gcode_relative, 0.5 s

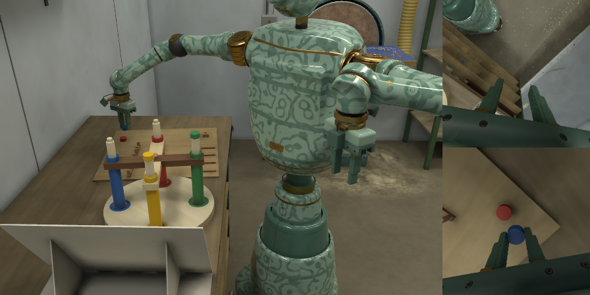R 296 -716 61, 1 -1 -100, 20 -98 1, 27. L 378 372 295, -1 1 -100, 31 95 1, 44. Base. Camera 1134 755 769, -62 -64 -45, -71 70 -2

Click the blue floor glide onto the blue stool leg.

T1 G91 G1 X67.9 Y98.6 Z53.0 A0.4 B0.1 C8.1 S0.0
T2 G91 G1 X0.0 Y0.0 Z0.0 A0.0 B0.0 C0.0 S44.6
